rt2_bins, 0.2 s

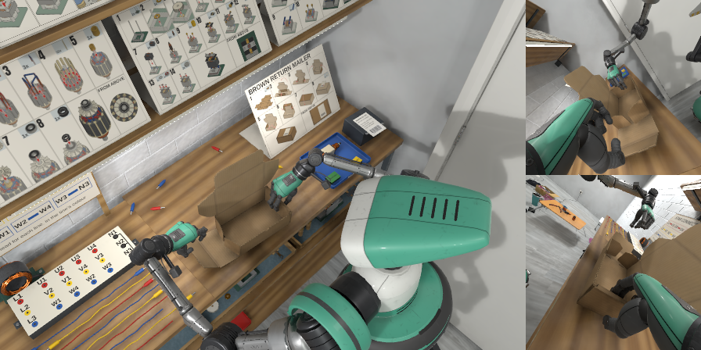R 501 -118 49, 7 15 -99, 20 97 16, 26, tips 15 26 125, 24 67 125, 6 67 125, -10 41 65, -21 39 59. L 533 227 139, 2 -31 -95, -6 95 -31, 16, tips 17 -25 106, 17 -68 108, 6 -44 74, -10 -40 66, -22 -39 59. Base. Camera -110 576 1410, 44 -43 -79, -69 -73 1

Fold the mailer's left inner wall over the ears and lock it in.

0 128 128 128 128 128 128 187 128 128 128 128 128 128 128 128 128 128 128 128 128 128 128 128 128 128 128 128 128 213 128 128 128 128 128 128 128 128 128 128 128 128 128 128 128 128 128 128
